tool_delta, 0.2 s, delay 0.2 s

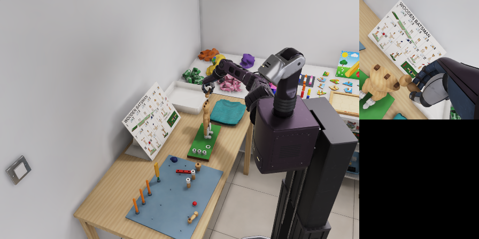R 84 1029 1480, 0 100 1, -96 0 28, 11, tips 12 26 104, 20 51 104, 5 47 105, -9 36 47, -18 35 43. Base. Camera 1335, -5 63 77, 100 8 0

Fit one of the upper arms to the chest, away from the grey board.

R504499516499499495489t500518494i499493497m499490495r500500500l500500500 B500500500
